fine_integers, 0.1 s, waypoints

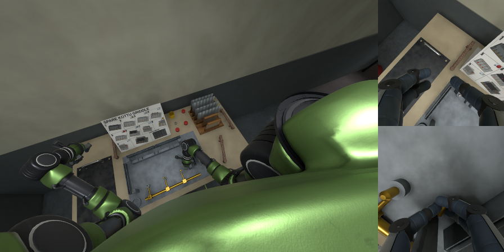R 289 -93 24, 0 0 -100, 83 -56 0, 0, tips 0 -7 144, 12 0 143, -12 12 147. L 481 414 356, 32 30 -90, 57 -82 -7, 30, tips 0 24 146, 12 -23 147, -12 -23 147. Base. Camera 92 -24 1003, 44 -19 -88, -39 -92 0
28890,-9342,2404,27765,14683,-51,0,0,-734,14401,1152,23,14347,-1152,1220,14740,48092,41384,35623,-27564,-8486,-6015,2994,0,2379,14554,1152,-2325,14671,-1151,-2326,14671,0,0,0

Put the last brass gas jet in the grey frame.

32657,-10372,6067,27835,14570,-44,0,0,611,13717,1151,-472,14096,-1152,-560,13975,48078,41353,35654,-27547,-8486,-6087,3002,0,2393,14516,1151,-2334,14618,-1152,-2334,14618,34,12,-2
